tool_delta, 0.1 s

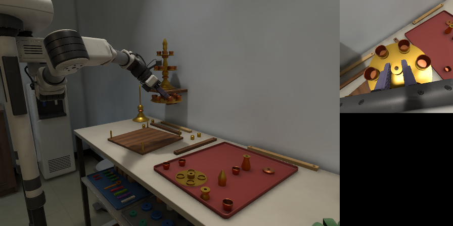R -17 144 967, 68 71 19, 28 0 -96, 24. Base. Camera 387, 0 22 97, 100 1 0

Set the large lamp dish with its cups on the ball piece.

R493438473504501496487 B500500500
